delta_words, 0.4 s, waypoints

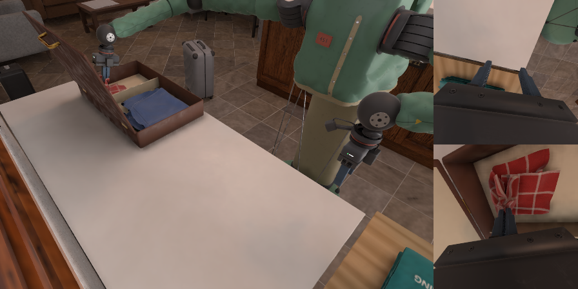R -543 636 1181, -22 95 -20, 69 30 66, 3. L 362 546 483, -6 100 -5, 73 7 68, 59. Base. Camera 736, 1 67 74, 100 -1 0

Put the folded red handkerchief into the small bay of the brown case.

R right 22 down 19 away 17 tipnear 7 tipleft 6 close 3 L right 0 tipaway 0 B500500500
